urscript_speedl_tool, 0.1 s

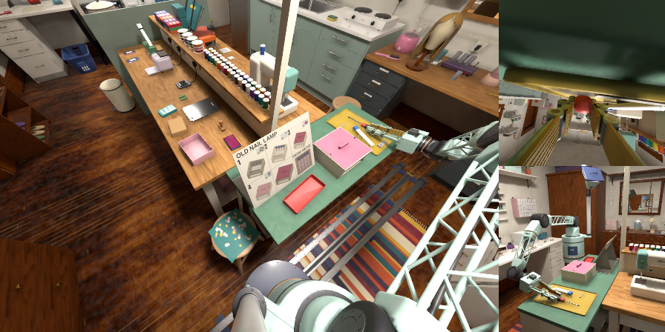R 767 734 767, -57 28 77, -80 0 -59, 31. Base. Camera 1565, 0 83 55, 100 0 0

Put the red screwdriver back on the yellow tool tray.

speedl(in_tool([-0.001, 0.009, 0.002, -0.01, 0.02, 0.04]), a=5)
rq_move(186)
set_base([0.000, 0.000, 0.00])
